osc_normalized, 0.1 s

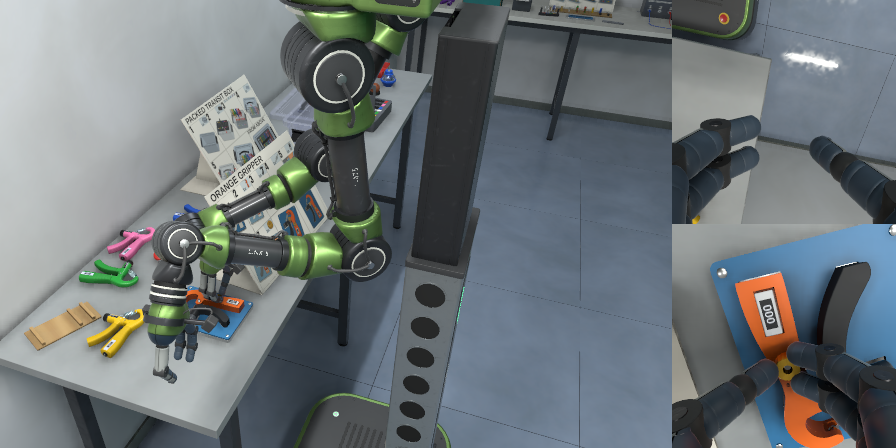R 403 89 51, 1 2 -100, 15 99 2, 6, tips 0 -12 145, 12 11 146, -12 11 146. L 276 451 223, 0 -2 -100, -11 99 -2, 33, tips 0 26 146, 12 -24 146, -12 -24 146. Base. Camera -203 1043 1035, 25 -78 -57, -95 -32 3

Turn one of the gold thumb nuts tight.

[-0.003, 0.003, 0.001, -0.007, 0.002, -0.320, 1.00, 0.000, 0.000, 0.000, 0.000, 0.000, 0.000, 0.000, 0.000, 0.000, 0.000, 0.000, 0.000, 0.000, 0.000, 0.000, 0.48, 0.000, 0.000, 0.000, 0.000, 0.000, 0.000, 0.000, 0.000, 0.000, 0.000, 0.000, 0.000]
